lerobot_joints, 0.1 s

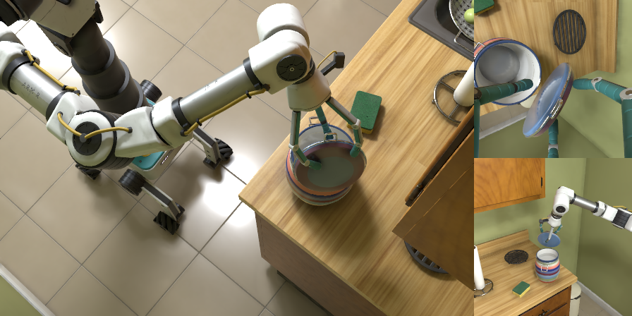R joints 92 11 -66 67 -128 99 -89, 732 10 293, 50 -13 -86, 59 -67 44, 69, tips 0 -41 200, 35 20 200, -36 21 200. Torso joints 444. Camera 867 -386 1375, -25 24 -94, 82 57 -7
{"j1.pos": 91.8, "j2.pos": 10.6, "j3.pos": -66.1, "j4.pos": 66.6, "j5.pos": -128.0, "j6.pos": 99.1, "j7.pos": -89.0, "grip.pos": 39, "thumb_x.pos": 0.0, "thumb_y.pos": -40.9, "thumb_z.pos": 199.8, "index_x.pos": 34.8, "index_y.pos": 20.4, "index_z.pos": 199.9, "middle_x.pos": -35.6, "middle_y.pos": 21.4, "middle_z.pos": 200.0, "t1.pos": 443.6}

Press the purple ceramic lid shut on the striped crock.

{"j1.pos": 91.0, "j2.pos": 8.8, "j3.pos": -69.4, "j4.pos": 72.1, "j5.pos": -129.6, "j6.pos": 99.0, "j7.pos": -89.2, "grip.pos": 39, "thumb_x.pos": 0.0, "thumb_y.pos": -40.9, "thumb_z.pos": 199.9, "index_x.pos": 34.7, "index_y.pos": 20.2, "index_z.pos": 200.0, "middle_x.pos": -35.6, "middle_y.pos": 19.4, "middle_z.pos": 199.0, "t1.pos": 443.5}
